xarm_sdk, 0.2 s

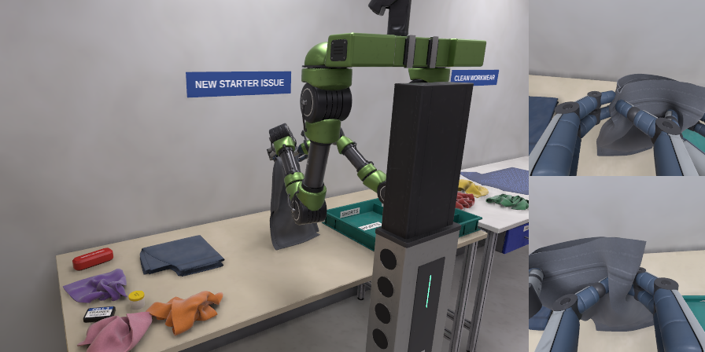R 612 -48 396, 80 9 -59, 7 -100 -5, 1, tips 0 -8 141, 12 9 144, -12 11 144. L 613 56 423, 80 -7 -59, -6 -100 4, 0, tips 0 6 140, 12 -10 144, -12 -10 144. Base. Camera -804 957 815, 82 -49 -28, -51 -86 0
right.set_servo_cartesian([612.1, -47.6, 396.3, -175.1, -53.4, 0.2])
right.set_gripper_position(7)
right.move_thumb(0.0, -8.3, 141.4)
right.move_index(11.5, 8.9, 143.8)
right.move_middle(-11.5, 10.7, 144.3)
left.set_servo_cartesian([613.4, 55.9, 422.9, 175.7, -53.6, 0.3])
left.set_gripper_position(0)
left.move_thumb(0.0, 6.3, 140.4)
left.move_index(11.5, -9.6, 144.2)
left.move_middle(-11.5, -9.6, 144.0)
base.move(0.0, 0.0, 0.0)

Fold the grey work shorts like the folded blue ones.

right.set_servo_cartesian([613.6, -47.6, 441.8, -174.9, -55.2, -0.1])
right.set_gripper_position(0)
right.move_thumb(0.0, 14.7, 127.4)
right.move_index(11.5, -10.9, 133.9)
right.move_middle(-11.5, -10.2, 134.1)
left.set_servo_cartesian([613.7, 55.6, 468.3, 176.0, -55.4, 0.1])
left.move_thumb(0.0, -14.5, 128.0)
left.move_index(11.5, 10.0, 134.8)
left.move_middle(-11.5, 9.7, 134.6)
